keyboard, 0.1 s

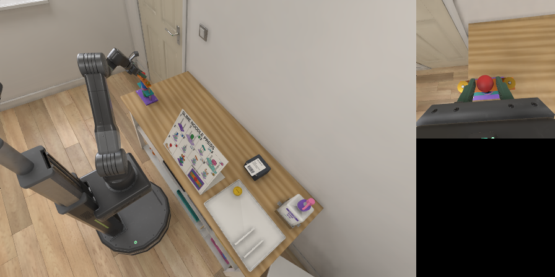R -345 946 1131, 47 80 36, 60 1 -80, 46. Base. Camera 1928, 9 83 55, 99 -11 0

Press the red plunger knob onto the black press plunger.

> a5 r8 s4
